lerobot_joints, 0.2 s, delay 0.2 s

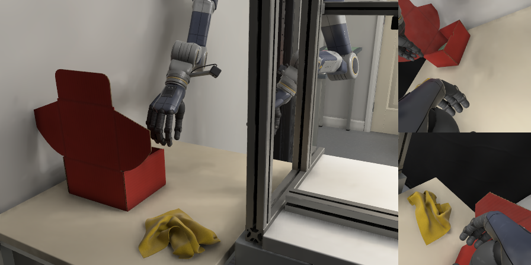R joints -12 39 -16 60 -4 -59 22, 641 -13 178, 7 1 -100, 99 13 7, 39, tips 15 20 124, 21 74 126, 4 74 126, -13 75 122, -28 77 109. L joints -51 -16 45 110 36 -69 -42, 366 136 131, 0 0 -100, -67 74 0, 40, tips 15 -19 124, 21 -74 125, 4 -74 126, -12 -75 122, -28 -76 109. Torso joints 742. Base. Camera 1452 559 549, -81 -49 -34, -51 86 -3
{"right_j1.pos": -12.3, "right_j2.pos": 39.4, "right_j3.pos": -16.4, "right_j4.pos": 59.7, "right_j5.pos": -4.2, "right_j6.pos": -59.4, "right_j7.pos": 22.2, "right_grip.pos": 40, "right_thumb_x.pos": 15.0, "right_thumb_y.pos": 19.9, "right_thumb_z.pos": 124.5, "right_index_x.pos": 21.4, "right_index_y.pos": 73.8, "right_index_z.pos": 125.5, "right_middle_x.pos": 3.5, "right_middle_y.pos": 73.7, "right_middle_z.pos": 125.6, "right_ring_x.pos": -12.8, "right_ring_y.pos": 74.7, "right_ring_z.pos": 121.7, "right_little_x.pos": -27.7, "right_little_y.pos": 76.7, "right_little_z.pos": 109.2, "left_j1.pos": -50.6, "left_j2.pos": -16.1, "left_j3.pos": 45.1, "left_j4.pos": 109.5, "left_j5.pos": 35.6, "left_j6.pos": -69.4, "left_j7.pos": -42.2, "left_grip.pos": 42, "left_thumb_x.pos": 14.6, "left_thumb_y.pos": -19.1, "left_thumb_z.pos": 124.1, "left_index_x.pos": 21.1, "left_index_y.pos": -74.1, "left_index_z.pos": 125.3, "left_middle_x.pos": 3.9, "left_middle_y.pos": -74.2, "left_middle_z.pos": 125.5, "left_ring_x.pos": -12.4, "left_ring_y.pos": -74.7, "left_ring_z.pos": 121.8, "left_little_x.pos": -27.8, "left_little_y.pos": -76.4, "left_little_z.pos": 109.5, "t1.pos": 742.0, "forward.pos": 0.0, "left.pos": 0.0, "turn_left.pos": 0.0}

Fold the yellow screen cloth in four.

{"right_j1.pos": -14.7, "right_j2.pos": 40.7, "right_j3.pos": -16.7, "right_j4.pos": 57.5, "right_j5.pos": -4.5, "right_j6.pos": -58.9, "right_j7.pos": 24.3, "right_grip.pos": 41, "right_thumb_x.pos": 15.2, "right_thumb_y.pos": 20.3, "right_thumb_z.pos": 124.5, "right_index_x.pos": 21.3, "right_index_y.pos": 73.0, "right_index_z.pos": 125.5, "right_middle_x.pos": 3.6, "right_middle_y.pos": 72.9, "right_middle_z.pos": 125.6, "right_ring_x.pos": -12.8, "right_ring_y.pos": 75.1, "right_ring_z.pos": 121.7, "right_little_x.pos": -27.6, "right_little_y.pos": 77.1, "right_little_z.pos": 109.2, "left_j1.pos": -50.6, "left_j2.pos": -16.1, "left_j3.pos": 45.1, "left_j4.pos": 109.5, "left_j5.pos": 35.6, "left_j6.pos": -69.4, "left_j7.pos": -42.2, "left_grip.pos": 42, "left_thumb_x.pos": 14.7, "left_thumb_y.pos": -19.6, "left_thumb_z.pos": 124.1, "left_index_x.pos": 21.1, "left_index_y.pos": -73.5, "left_index_z.pos": 125.3, "left_middle_x.pos": 3.9, "left_middle_y.pos": -73.6, "left_middle_z.pos": 125.4, "left_ring_x.pos": -12.4, "left_ring_y.pos": -74.1, "left_ring_z.pos": 121.7, "left_little_x.pos": -27.7, "left_little_y.pos": -75.9, "left_little_z.pos": 109.5, "t1.pos": 742.0, "forward.pos": -0.2, "left.pos": 0.0, "turn_left.pos": 0.0}
